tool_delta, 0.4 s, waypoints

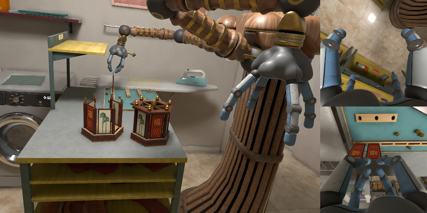R -298 357 1727, -22 97 -4, -54 -16 -82, 31, tips 0 -26 179, 25 0 179, 0 25 179, -25 0 179. L 296 203 571, 0 100 0, -2 0 100, 195, tips 0 110 179, 110 0 179, 0 -110 179, -110 0 179. Base. Camera 544, 3 33 94, 99 -10 0

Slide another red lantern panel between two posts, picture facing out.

R509492541507506499501t500499499i500500500m500500500r500500500 L500500500500500500500 B500500500
